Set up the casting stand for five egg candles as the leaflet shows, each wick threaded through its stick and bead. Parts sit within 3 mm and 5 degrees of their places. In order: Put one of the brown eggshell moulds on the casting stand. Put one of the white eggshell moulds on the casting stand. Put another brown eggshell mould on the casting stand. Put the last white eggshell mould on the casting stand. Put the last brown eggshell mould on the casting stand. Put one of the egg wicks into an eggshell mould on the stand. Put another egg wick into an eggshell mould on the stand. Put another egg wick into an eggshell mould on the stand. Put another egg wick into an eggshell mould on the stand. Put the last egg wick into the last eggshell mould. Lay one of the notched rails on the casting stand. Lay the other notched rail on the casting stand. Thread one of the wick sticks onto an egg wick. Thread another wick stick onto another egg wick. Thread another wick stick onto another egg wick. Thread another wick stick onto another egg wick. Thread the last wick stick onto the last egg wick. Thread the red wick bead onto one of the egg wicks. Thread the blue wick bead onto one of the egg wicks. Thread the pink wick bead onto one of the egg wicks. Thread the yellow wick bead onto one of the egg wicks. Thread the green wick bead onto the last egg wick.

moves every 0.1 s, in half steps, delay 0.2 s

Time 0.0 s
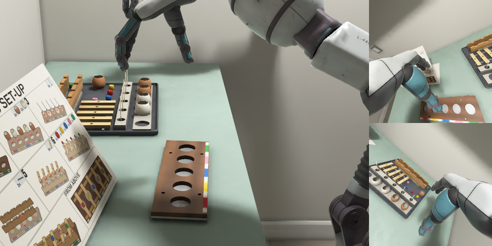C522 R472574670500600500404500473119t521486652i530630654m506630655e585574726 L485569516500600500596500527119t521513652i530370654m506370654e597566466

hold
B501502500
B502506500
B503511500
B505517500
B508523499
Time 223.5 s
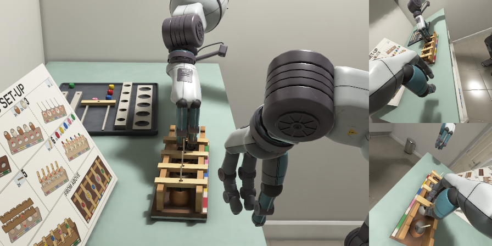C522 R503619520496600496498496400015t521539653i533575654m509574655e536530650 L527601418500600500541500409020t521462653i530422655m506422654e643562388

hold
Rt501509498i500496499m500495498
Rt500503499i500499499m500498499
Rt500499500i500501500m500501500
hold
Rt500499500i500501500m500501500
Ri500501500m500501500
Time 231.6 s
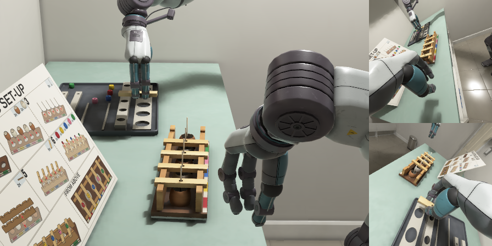C522 R475607571499600500499500400015t521540653i534576654m509576654e550524672 L527601418500600500541500409020t521462653i530422655m506422654e643562388

R568478420e492490494
R568476420498502500500e490490490
R566476422498502500500e486490486
R562488430500502498500e485494482
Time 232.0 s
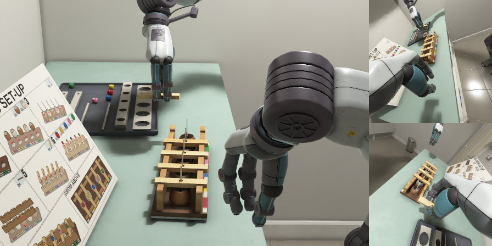C522 R492602551500600500497500400015t521540653i534576654m509576654e548522671 L527601418500600500541500409020t521462653i530422655m506422654e643562388

R554494438500502500500e485498482
R542500449498502500500e486500484
R533512465e488506486
R519514479
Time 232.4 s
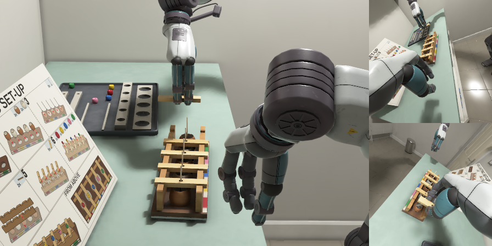C522 R503601540500600500495500400015t521540653i534576654m509576654e545521667 L527601418500600500541500409020t521462653i530422655m506422654e643562388

R508516488
R504518496
R502512498
R500506500
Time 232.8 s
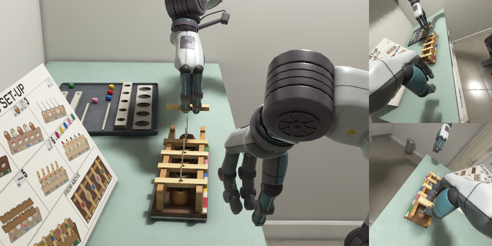C522 R505604537500600499495499400015t521540653i534576654m509576654e544523665 L527601418500600500541500409020t521462653i530422655m506422654e643562388

R500506500
R500504500500502500500
R500502500
hold
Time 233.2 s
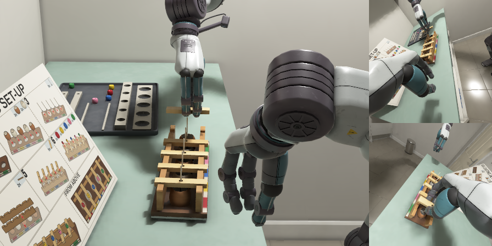C522 R505606536501600499495499400015t521540653i534576654m509576654e544523665 L527601418500600500541500409020t521462653i530422655m506422654e643562388

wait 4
R498504500500498502500
R498510500500496502500
R500516500502496502500
R500520500
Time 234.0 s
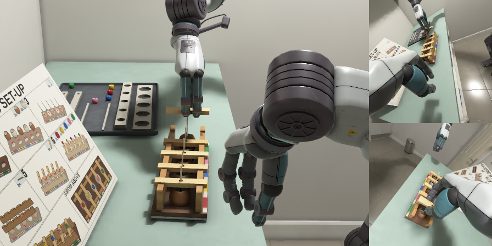C522 R505606536500600499496499400015t521540653i534576654m509576654e544524665 L527601418500600500541500409020t521462653i530422655m506422654e643562388

R500524498
R500528500
R500532500
R500534500e498510494
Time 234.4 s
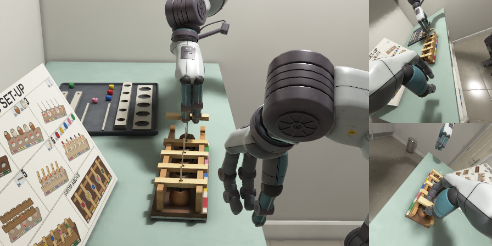C522 R505611536499600500497500400015t521540653i534576654m509576654e543526663 L527601418500600500541500409020t521462653i530422655m506422654e643562388

R500532500e498508494
R500526500e500508496
R502518500
R500508500
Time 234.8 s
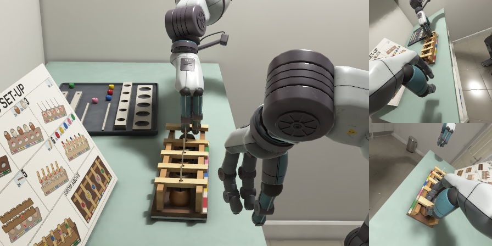C522 R505619536499600500497500400015t521540653i534576654m509576654e543528662 L527601418500600500541500409020t521462653i530422655m506422654e643562388

R500502500
hold
hold
Rt500506499i499498500m500497499
R500502500500498500500t501500500i500500501m500499500
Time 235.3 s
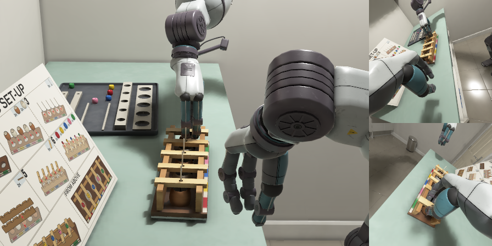C522 R505620536499600500497500400015t521540653i534576654m509576654e543529662 L527601418500600500541500409020t521462653i530422655m506422654e643562388

Rt500499500i500501500m500501500
hold
Rt500499500i500501499m500501500
Ri500501500m500502500
Rt500497500i500503500m500504500
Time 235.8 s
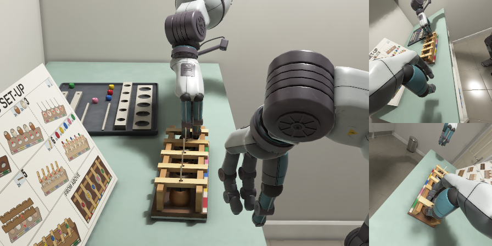C522 R505620536499600500498500400019t521538654i534578654m509577654e543529662 L527601418500600500541500409020t521462653i530422655m506422654e643562388

R500498500
R500492500t500499500i500501500m500502500
R500482500t500499500i500499500
R500466500500502500500i500499500
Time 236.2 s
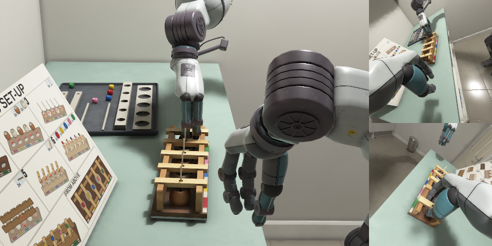C522 R505619536499600500498500400024t521536654i534580654m509581654e543529662 L527601418500600500541500409020t521462653i530422655m506422654e643562388

R498452502i500500501
R494446508500504500500i500501500
R492446516500510500500e509470520
R485452526500516500500e515470526
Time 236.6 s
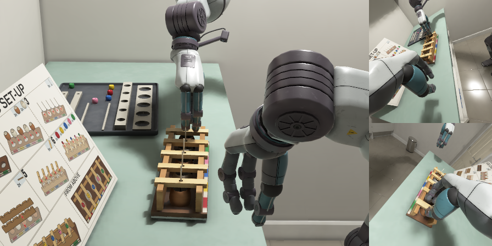C522 R505610537499600500496500400025t521535654i534580655m509581654e544525664 L527601418500600500541500409020t521462653i530422655m506422654e643562388

R481464535500522500500e521476531
R477482545500528498500e525486535
R470498553500532500500e529492537
R466508557500534500500e531496537
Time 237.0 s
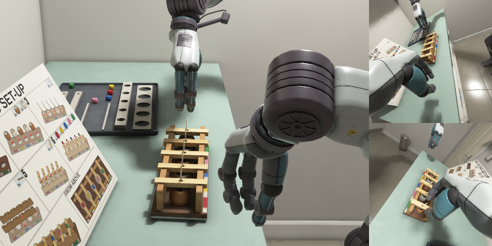C522 R501602543499600500483500402025t521535654i534580654m509581654e548520671 L527601418500600500541500409020t521462653i530422655m506422654e643562388

R464508557498536500500e531496535
R466512559500538500500
R466512561500538502500
R464510559500536502500
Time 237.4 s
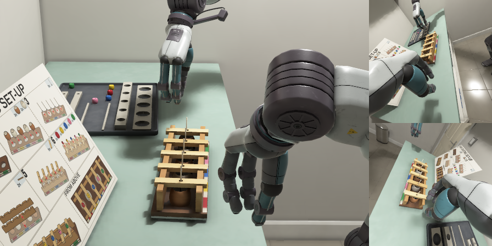C522 R494604556500600500457500410025t521535654i534581654m509581654e555520678 L527601418500600500541500409020t521462653i530422655m506422654e643562388

R466512559500536500500
R466512559500538502500
R464512559500538502500
R464512559502538500500e518498515
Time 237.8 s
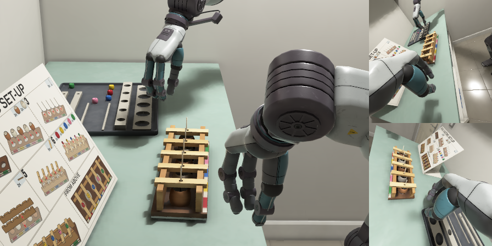C522 R486606569500600499434499425025t521535654i534581654m509581654e561521684 L527601418500600500541500409020t521462653i530422655m506422654e643562388

R466512559502536500500e514498512
R466512559500536502500e516502512
R466516561500538502500
R464508559500538502500
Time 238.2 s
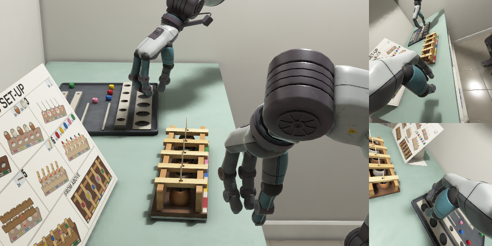C522 R478609583500600500414500450025t521535654i534581654m509581654e564521687 L527601418500600500541500409020t521462653i530422655m506422654e643562388

R466514559502536500500
R466514559502536500500
R466512559502538502500
R466512559502538500500
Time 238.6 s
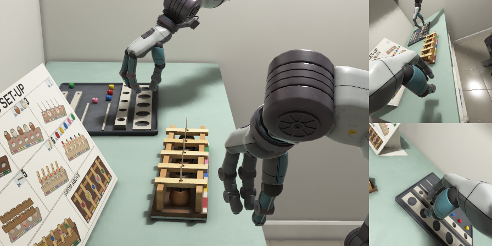C522 R470612596500600499403500476025t521535654i534581654m509581654e566522688 L527601418500600500541500409020t521462653i530422655m506422654e643562388

R466512559500536500500e494498496
R464512559500536502500e494500496
R464512559502538502500e492506494
R466514557502538500500
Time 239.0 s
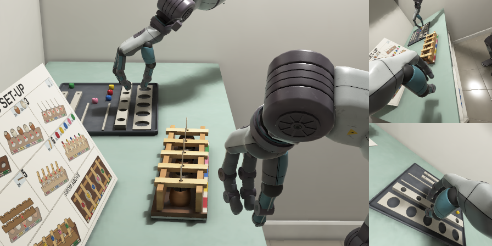C522 R464614608500600499400500501025t521535654i534581654m509581654e566523688 L527601418500600500541500409020t521462653i530422655m506422654e643562388

R466510557500538500500
R466512557500536500500
R466512559502536500500
R466514559502538500500
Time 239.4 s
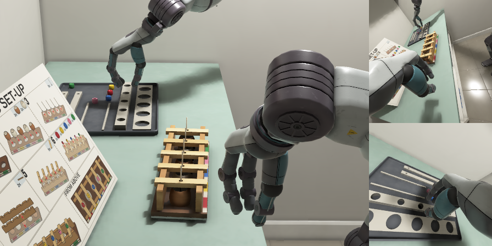C522 R456616621499600499404500529025t521535654i534581654m509581654e564525686 L527601418500600500541500409020t521462653i530422655m506422654e643562388

R466512557502538500500e481506481
R468512553502534500500e479504479
R471510549502530500500
R477510539500526500500
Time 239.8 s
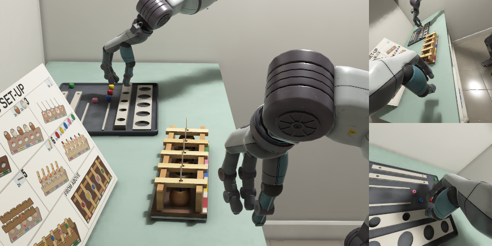C522 R449619634500600499416500555025t521535654i534581654m509581654e561526683 L527601418500600500541500409020t521462653i530422655m506422654e643562388

R483508532500520500500
R487502520502512500500
R494502510502508500500
R496502504
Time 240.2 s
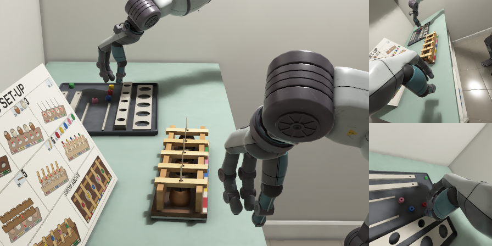C522 R444621642500600499427500569025t521535654i534581654m509581654e558528680 L527601418500600500541500409020t521462653i530422655m506422654e643562388

hold
hold
hold
hold
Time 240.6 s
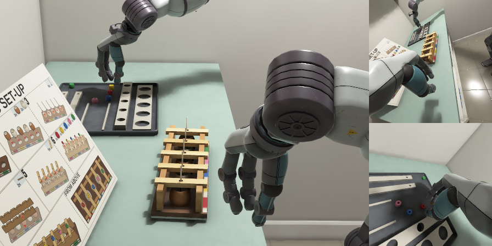C522 R443621643500600500429500570025t521535654i534581654m509581654e558528679 L527601418500600500541500409020t521462653i530422655m506422654e643562388

R496506498
R492512494
R490524492
R490532492
R494534494
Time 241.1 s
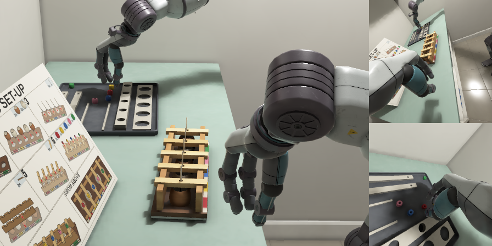C522 R442624642500600500429500570025t521535654i534581654m509581654e556530678 L527601418500600500541500409020t521462653i530422655m506422654e643562388

R498530500
R500520502
R500510500t500503499m500499500
R500504500t500506499i500496500m500496500
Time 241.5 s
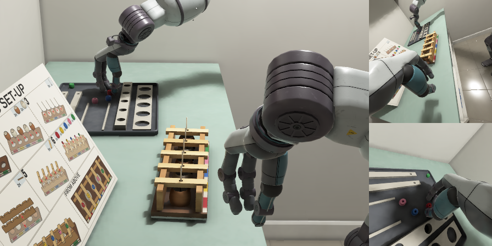C522 R441630642500600500429500570025t521535654i534581654m509581654e555533675 L527601418500600500541500409020t521462653i530422655m506422654e643562388

R500504500t500506500
Rm500496500
Rt500503500i500496500m500496500
Rt501504500m500496500
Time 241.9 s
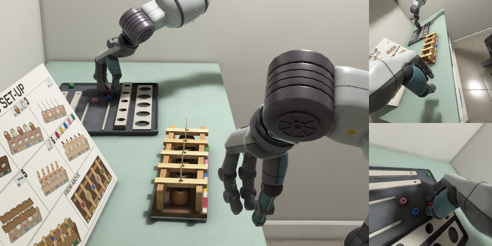C522 R441631641500600500429500570016t521541653i534577654m509577654e555533675 L527601418500600500541500409020t521462653i530422655m506422654e643562388

R500502500t501505500i500496500m500495500
Rt501500500i500496500m500495500
Rt501502499i499500500m500500499
Rt501505498i499499499m500500499
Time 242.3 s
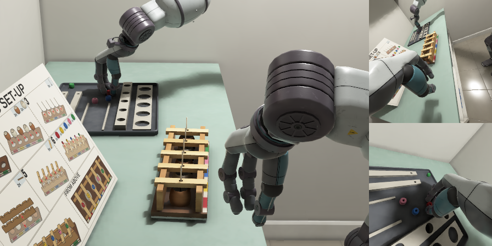C522 R441631641500600500429500570010t521542654i534574655m509572655e555533675 L527601418500600500541500409020t521462653i530422655m506422654e643562388

hold
R500500500t500506499m500499500
R500494500t500505499i500497500e498490502
R500484498
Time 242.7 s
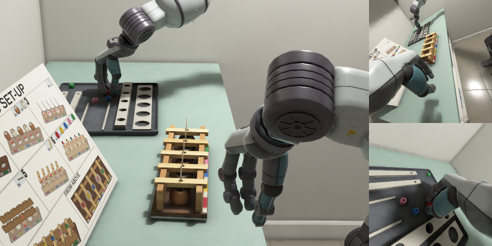C522 R441631641500600500429500570010t521543653i534575654m509573654e555533675 L527601418500600500541500409020t521462653i530422655m506422654e643562388

R502474488500498500500
R505466476500496500500
R509464460500494500500
R514466444500494500500
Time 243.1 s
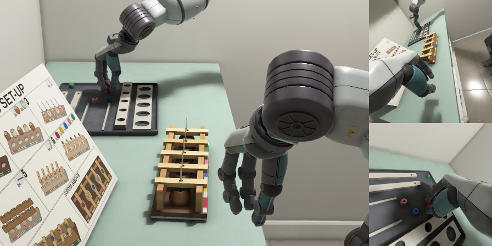C522 R442626639499600500428500569009t521544653i534574655m509573654e555531676 L527601418500600500541500409020t521462653i530422655m506422654e643562388

R516470424500492500500
R519476407500488500500e482494483
R523482397500488498500e477494475
R525486391500488498500e475500469
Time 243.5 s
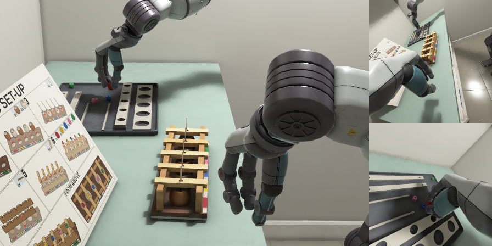C522 R445619623499600500423499564009t521544653i534574655m509573654e553529675 L527601418500600500541500409020t521462653i530422655m506422654e643562388

R523488391500486498500e473506467
R523490389500486498500e471508463
R525490391500486500500e469508459
R523484391500488500500e469504457
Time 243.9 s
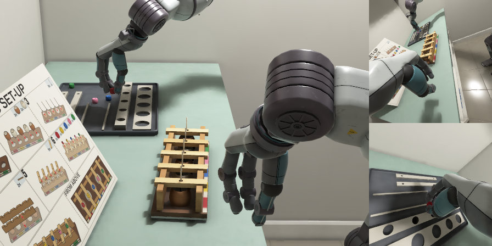C522 R451617599500600500417500556009t521544653i534574655m509573654e547530668 L527601418500600500541500409020t521462653i530422655m506422654e643562388

R525490391500488498500e467506451
R525492389500486498500e468508449
R525488391498486500500e470506449
R527488393498486498500e470506447
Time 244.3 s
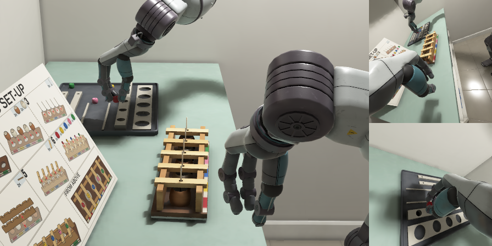C522 R457613572500600500412500547009t521544653i534574655m509573654e540532657 L527601418500600500541500409020t521462653i530422655m506422654e643562388

R531488393500486498500e470506443
R535488393500488500500e472506441
R541488395500488500500e474506441
R545488397500486500500e476506441
